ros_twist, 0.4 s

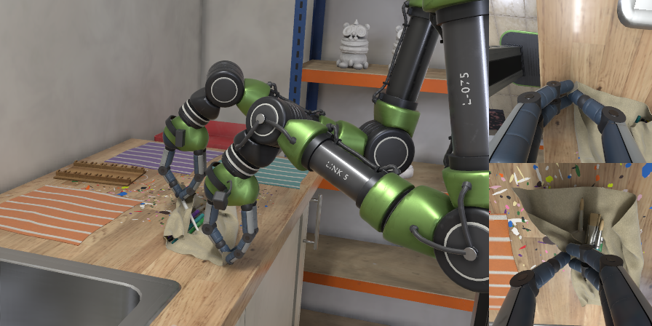R 518 -53 966, 3 0 -100, -99 -11 -3, 0, tips 0 -9 145, 12 3 146, -12 4 147. L 355 124 936, -2 0 -100, 100 1 -2, 0, tips 0 5 146, 12 -4 147, -12 -3 147. Base. Camera 86 950 1330, 28 -92 -27, -95 -30 5

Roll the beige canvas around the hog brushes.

right_twist: {linear: {x: 0.000, y: 0.000, z: 0.000}, angular: {x: 0.00, y: 0.00, z: 0.00}}
right_gripper: {position: 0.000}
right_thumb: {thumb_x: 0.000, thumb_y: 0.004, thumb_z: -0.002}
right_index: {index_x: 0.000, index_y: -0.005, index_z: -0.002}
right_middle: {middle_x: 0.000, middle_y: -0.005, middle_z: -0.002}
left_twist: {linear: {x: 0.000, y: 0.000, z: 0.000}, angular: {x: 0.00, y: 0.00, z: 0.00}}
left_gripper: {position: 0.000}
left_thumb: {thumb_x: 0.000, thumb_y: 0.000, thumb_z: 0.000}
left_index: {index_x: 0.000, index_y: 0.000, index_z: 0.000}
left_middle: {middle_x: 0.000, middle_y: 0.000, middle_z: 0.000}
cmd_vel: {linear: {x: 0.000, y: 0.000}, angular: {z: 0.000}}
